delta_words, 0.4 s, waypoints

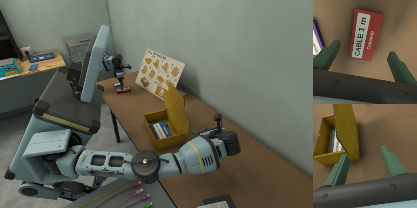R 192 620 632, -29 49 82, 94 0 33, 60. L -292 722 1261, 0 100 0, 24 0 -97, 90. Base. Camera 783, -2 59 81, 100 3 0

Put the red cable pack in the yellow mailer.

R right 0 L right 6 down 53 away 4 ccw 2 B500500500
